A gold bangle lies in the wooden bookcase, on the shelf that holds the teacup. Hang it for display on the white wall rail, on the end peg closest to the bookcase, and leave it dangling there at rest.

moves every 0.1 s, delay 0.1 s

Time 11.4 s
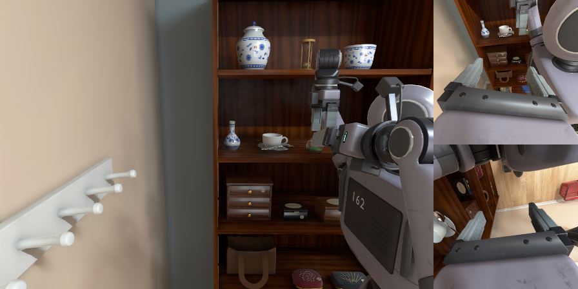C513 R585535443500600499498499400094e607516502 L563530374502524597596527491094e562580286

hold
R497498494497499500500
R493495484492498500500e487502497
R486489468484497501500e474505494
R479482452476495501500e469505491
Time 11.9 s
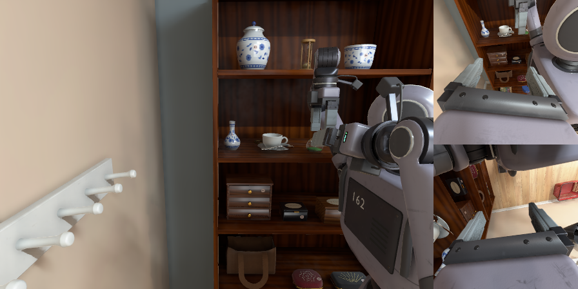C513 R583534439500600492500492400094e605516502 L564530374502524597596527491094e562580286

R477473443470493500500e474503489
R479466441467493500500e479502489
R485460442464492499500e481504491
R492456447464491497500e481506493
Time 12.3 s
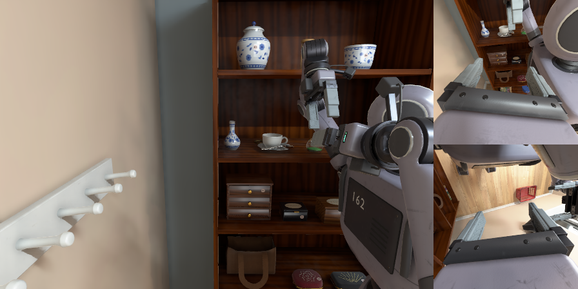C513 R574522416502587451509451413094e594517497 L563530374502524597596527491094e562580286

R500450454464490495500e480508494
R508447461465488493500e480509495
R517445471465485491500e479512495
R524446481467483489500e478515495
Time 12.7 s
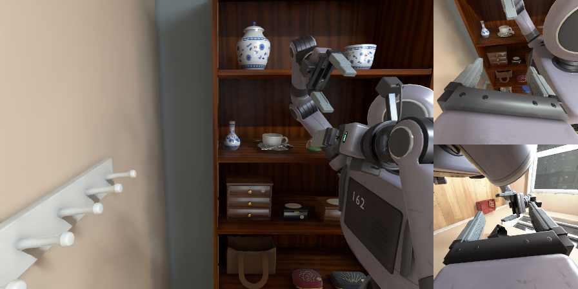C513 R575501398519552417515414450094e586520494 L563530374502524597596527491094e562580286

R531449493470480487500e476517494
R537453502473476486500e475518493
R542460513476472486500
R544468523479470486500
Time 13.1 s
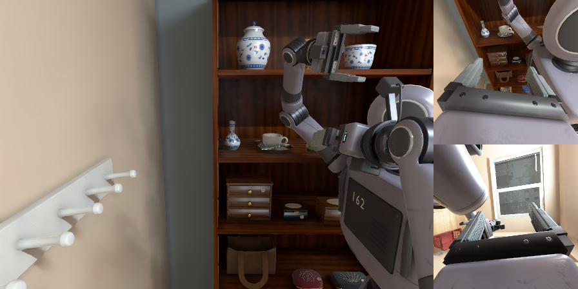C513 R588480396551509415506400493094e576526491 L563530374502524597596527491094e562580286

R545477533483468488500
R544485542485465490500e475524485
R542493549488463492500
R539500555490462494500
